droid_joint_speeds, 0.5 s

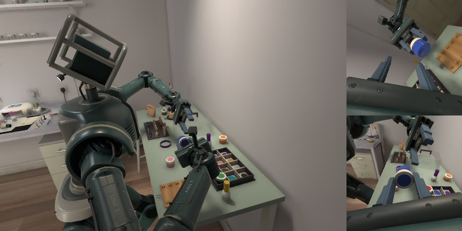R joints 56 79 -63 131 -29 41 -92, 327 -111 196, 1 97 -24, 96 6 27, 41. L joints 103 48 -106 124 -7 15 23, 366 -37 233, 0 -98 -22, -27 21 -94, 57. Torso joints 293. Base. Camera 154 -710 596, 20 89 -41, 96 -25 -7

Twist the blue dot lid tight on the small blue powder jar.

[-0.33, 0.09, 0.22, -0.25, 0.67, 0.31, -1.35, 0.67, -0.80, -0.14, 0.51, 0.04, 0.35, -0.22, 0.01, 0.49, 0.000, 0.000, 0.000, 0.000]
